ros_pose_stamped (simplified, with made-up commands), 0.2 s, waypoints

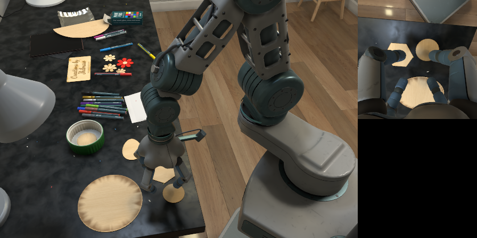R 379 168 60, 1 0 -100, -8 100 0, 70, tips 0 -44 157, 44 0 157, 0 44 157, -44 0 157. Camera 76 542 760, 39 -58 -71, -82 -57 1
pose: {position: {x: 0.3795, y: 0.1675, z: 0.0603}, orientation: {x: -0.038, y: 0.999, z: -0.002, w: 0.005}}
gripper: {position: 0.0697}
thumb: {thumb_x: 0.0000, thumb_y: -0.0444, thumb_z: 0.1574}
index: {index_x: 0.0441, index_y: 0.0000, index_z: 0.1573}
middle: {middle_x: 0.0000, middle_y: 0.0443, middle_z: 0.1574}
ring: {ring_x: -0.0442, ring_y: 0.0000, ring_z: 0.1572}

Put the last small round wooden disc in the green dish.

pose: {position: {x: 0.3501, y: 0.1678, z: 0.0414}, orientation: {x: -0.042, y: 0.999, z: -0.001, w: 0.000}}
gripper: {position: 0.0700}
index: {index_x: 0.0444, index_y: 0.0000, index_z: 0.1571}
middle: {middle_x: 0.0000, middle_y: 0.0443, middle_z: 0.1573}
ring: {ring_x: -0.0443, ring_y: 0.0000, ring_z: 0.1572}
